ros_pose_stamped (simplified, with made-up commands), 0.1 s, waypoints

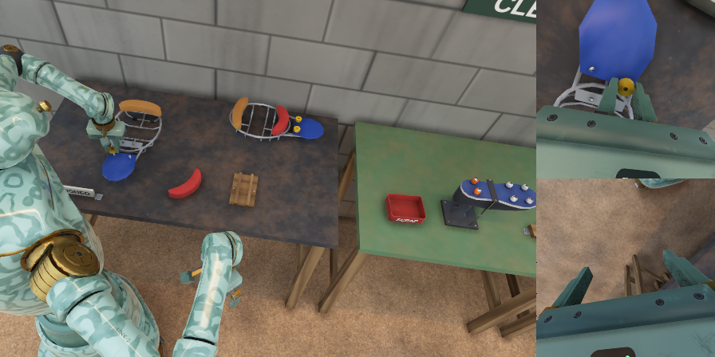R 339 -378 206, 0 0 -100, -1 100 0, 110. L 341 283 97, -1 0 -100, -80 60 1, 24. Base. Camera 112 -686 1218, 43 40 -81, 78 -62 11
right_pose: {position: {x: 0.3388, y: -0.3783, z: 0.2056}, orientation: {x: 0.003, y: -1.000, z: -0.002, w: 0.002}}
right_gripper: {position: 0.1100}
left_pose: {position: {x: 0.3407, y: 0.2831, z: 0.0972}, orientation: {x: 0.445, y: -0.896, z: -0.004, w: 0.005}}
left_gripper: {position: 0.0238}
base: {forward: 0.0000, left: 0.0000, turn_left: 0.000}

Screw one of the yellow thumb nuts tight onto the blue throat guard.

right_pose: {position: {x: 0.3395, y: -0.3788, z: 0.2062}, orientation: {x: 0.000, y: -1.000, z: 0.000, w: 0.000}}
left_pose: {position: {x: 0.3420, y: 0.2846, z: 0.0892}, orientation: {x: 0.443, y: -0.896, z: -0.002, w: 0.004}}
left_gripper: {position: 0.0014}
base: {forward: -0.0005, left: 0.0003, turn_left: 0.000}
